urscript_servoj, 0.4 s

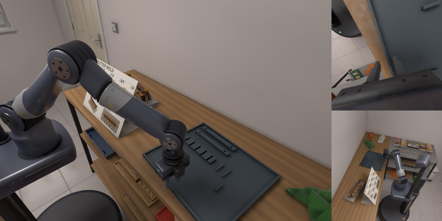R joints 59 58 61 0 61 37, 360 -488 57, 0 1 -100, 99 -10 0, 38. Torso joints 575. Base. Camera 70 -781 649, 55 61 -57, 74 -67 0
servoj([1.0222, 1.0114, 1.0613, 0.0061, 1.0719, 0.6474])
rq_move(168)
set_torso([0.575])
set_base([0.000, 0.000, 0.0000])

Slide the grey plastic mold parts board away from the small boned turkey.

servoj([1.0178, 1.0106, 1.0630, 0.0060, 1.0709, 0.6522])
set_base([0.000, 0.000, 0.0002])
